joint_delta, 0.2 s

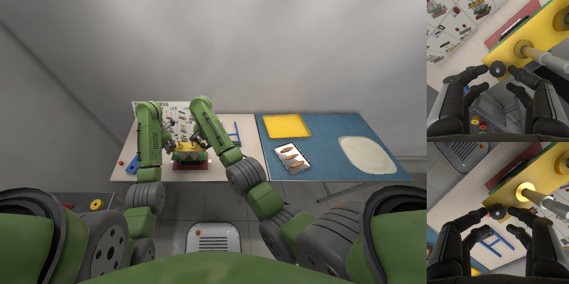R joints -28 12 63 29 48 -132 22, 532 44 1036, 0 -1 -100, 58 82 -1, 34, tips 18 -25 146, 18 25 146, -18 24 146, -18 -24 146. L joints 6 -10 67 58 117 152 162, 504 241 1036, 0 0 -100, -63 -77 0, 34, tips 19 25 147, 18 -25 147, -18 -24 146, -18 24 146. Torso joints 837. Base. Camera 105 1 1672, 56 0 -83, -1 -100 0

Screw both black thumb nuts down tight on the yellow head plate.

R499502496504501499476482t500510500i500490500m500496501r500504501 L499500496506495506521491t500498500i500503500m500502500r500498500 B500500500
